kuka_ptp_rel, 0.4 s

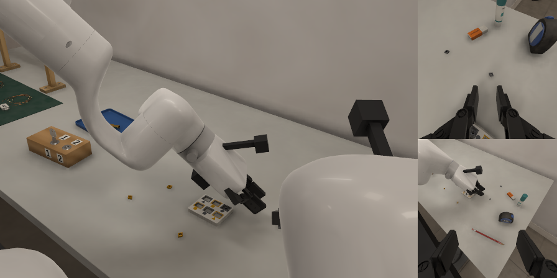R joints -15 -62 -14 160 41 64 -82, 353 -327 274, 58 56 -59, 70 -72 -1, 89. L joints 57 25 -11 112 103 8 -104, 531 -94 67, 43 -56 -71, -79 -61 0, 30. Camera 9 -445 556, 64 58 -50, 68 -73 2

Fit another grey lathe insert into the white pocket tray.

L: PTP_REL {A1 5.24, A2 7.42, A3 -1.38, A4 -9.21, A5 9.41, A6 -9.78, A7 3.39}
